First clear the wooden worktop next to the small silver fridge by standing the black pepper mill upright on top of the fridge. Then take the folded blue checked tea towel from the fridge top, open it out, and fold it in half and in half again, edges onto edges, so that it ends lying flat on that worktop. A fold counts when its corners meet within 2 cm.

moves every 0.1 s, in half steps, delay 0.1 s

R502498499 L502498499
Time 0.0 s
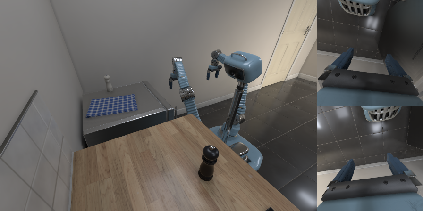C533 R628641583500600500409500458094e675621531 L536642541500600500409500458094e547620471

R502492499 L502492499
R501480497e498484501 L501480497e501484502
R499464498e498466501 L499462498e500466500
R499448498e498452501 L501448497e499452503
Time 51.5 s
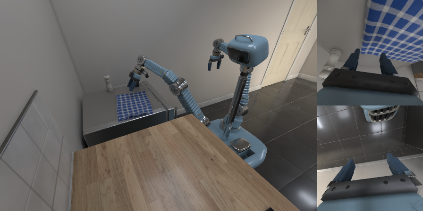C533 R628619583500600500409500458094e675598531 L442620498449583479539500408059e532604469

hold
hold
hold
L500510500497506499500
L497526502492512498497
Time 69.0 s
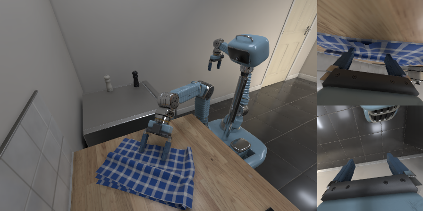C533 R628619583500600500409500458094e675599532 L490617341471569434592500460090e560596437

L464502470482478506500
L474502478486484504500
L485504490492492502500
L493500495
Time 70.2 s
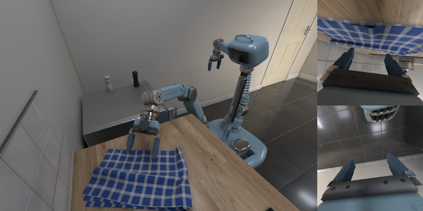C533 R628618583500600500409500458094e675599532 L482608335481559422597500476090e541601438

L495498503500506500497
L485496506500512500489
L473496513502522499500
L464494518502528499491
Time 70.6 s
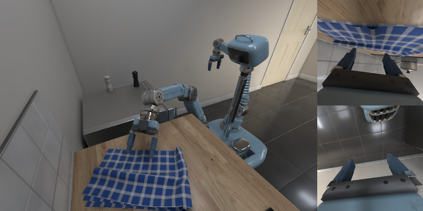C533 R628618583500600500409500458094e675599532 L480608336477559423596500472079e541601438

L460494523503534498500
L457494525504538500491
L457494525503538498500
L457494525503538498490
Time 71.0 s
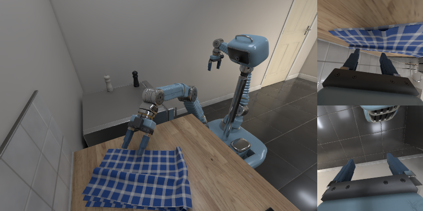C533 R628618583500600500409500458094e675599532 L472607340461561431587500450060e541601438

L455494526503538498500
L457494525504538500493
L458494527503536501500
L463496524502534499497
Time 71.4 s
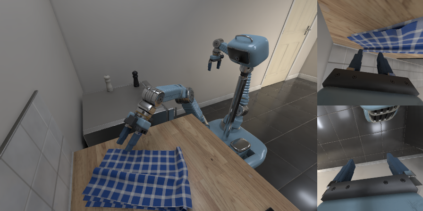C533 R628618583500600500409500458094e675599532 L463607345447563444572500431043e537603437

L472494519502526499500
L482496513502518499500
L492496507
L499496503501504502500
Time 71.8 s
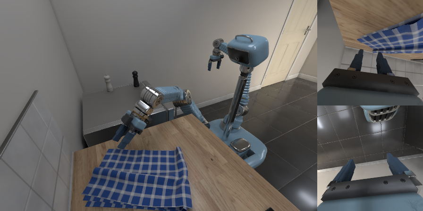C533 R628618583500600500409500458094e675599532 L457607349439564454560500420040e533606434

hold
hold
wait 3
L503494498
hold
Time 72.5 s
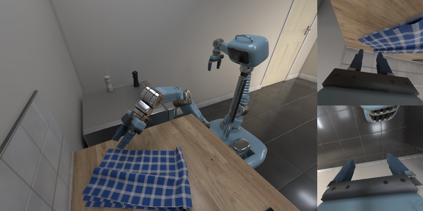C533 R628618583500600500409500458094e675599532 L457607349438564455559500420040e533606434

L504496500
hold
hold
hold
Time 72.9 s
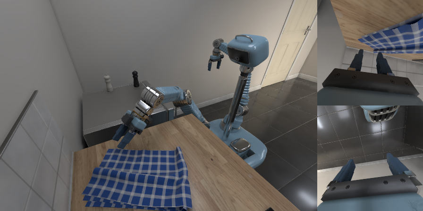C533 R628619583500600500409500458094e675599532 L457607349438564455559500420040e533606434

L499510491
L494526482
L492542479
L494546482
L498538489
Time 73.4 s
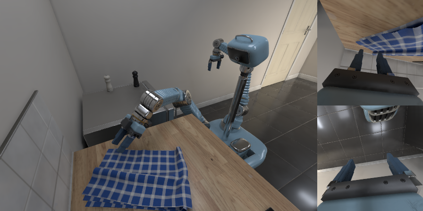C533 R628618583500600500409500458094e675599532 L456611347438564455559500420040e532607434

L501526497
L503512501
hold
hold
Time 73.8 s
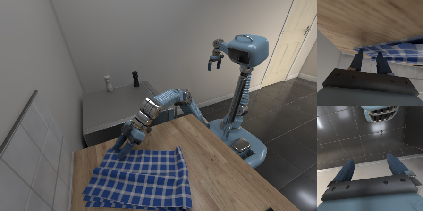C533 R628618583500600500409500458094e675599532 L456617346438564454559500420040e534606435

L502502499502500499490
L502502499502500499490
L502502499502500499490
hold
hold
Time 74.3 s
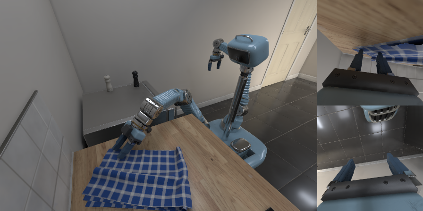C533 R628619583500600500409500458094e675599532 L456617346438564455559501420040e534606435

hold
L502502499501500497496
hold
hold
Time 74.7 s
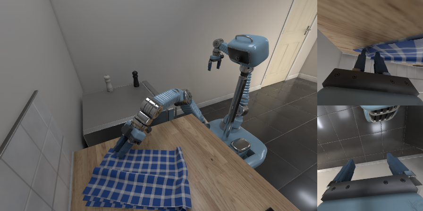C533 R628619583500600500409500458094e675599532 L456617346438564455559500420027e533606435

L502502499500500500500
L502502499500500500490
L502502499500500500490
L499502498502500499496
hold
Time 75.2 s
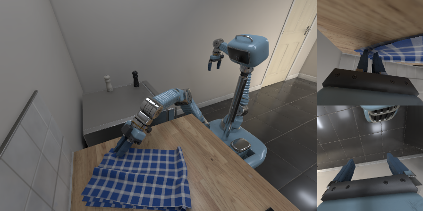C533 R628619583500600500409500458094e675599532 L456617346438564454559500420017e534606435

hold
L502502499
L502502499500500500493
L502502499500500500493
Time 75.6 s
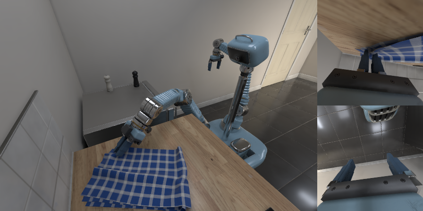C533 R628619583500600500409500458094e675599532 L456617346438564455559501420014e533606435

L500502500502500499495
hold
hold
L502502499
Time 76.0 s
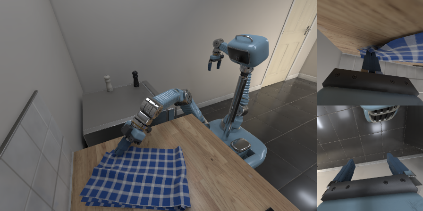C533 R628619583500600500409500458094e675599532 L456617346438564455559501420002e533606435

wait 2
L502500499499500498500
L503492498496498500500
L506480499490494503500
L509466499483492507500
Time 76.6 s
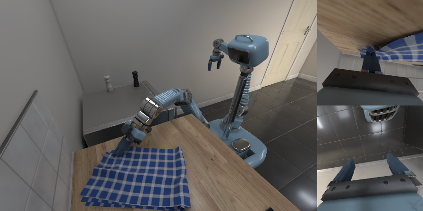C533 R628619583500600500409500458094e675599532 L456617345438563453560499420002e534605436

L512456500480490509500
L512458500482492508500
L510468501485494506500
L507482500
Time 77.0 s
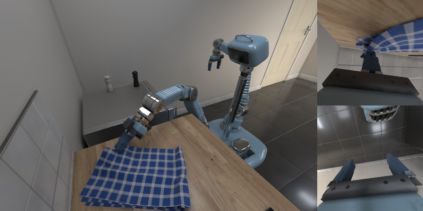C533 R628618583500600500409500458094e675599532 L458610346438553442565493424002e543600439

L504490500497498502500
hold
hold
hold
L514480501498498501500
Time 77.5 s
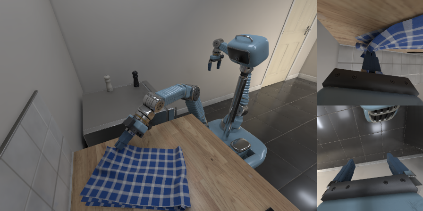C533 R628618583500600500409500458094e675599532 L458609346438552441566492425002e545600439

L529462502498496504500
L551440505497492506500
L566428506496490509500
L579420505496488509500
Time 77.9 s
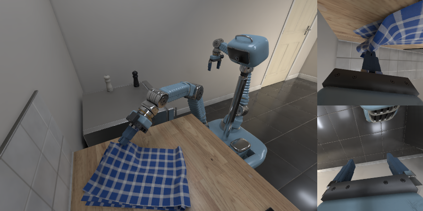C533 R628618583500600500409500458094e675599532 L464601346439549438568493427002e549598439

L583418503497488511500
L584420505497486511500
L585424504497484511500
L590428503496484509500
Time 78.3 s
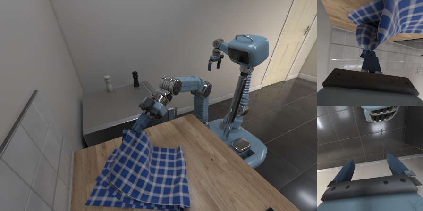C533 R628619583500600500409500458094e675599532 L482585348442542430576496435002e564594442

L593432501496484509500
L596438502496482509500
L598442501496480509500
L604448500497480506500
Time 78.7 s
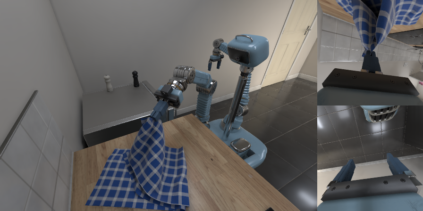C533 R628618583500600500409500458094e675599532 L497574348447537424582499442002e570593445

L606454499497478506500
L611462496499476503500
L613472495501476502500
L615484491504474500500
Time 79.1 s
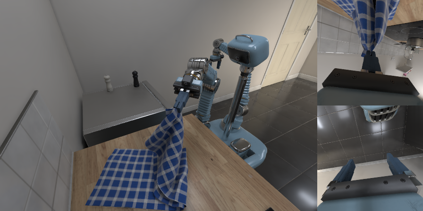C533 R628619583500600500409500458094e675599532 L518566348457535417589501455002e577593451

L616496488506474499500
L616508488509472495500
L615518487510472494500
L609528485515472494500
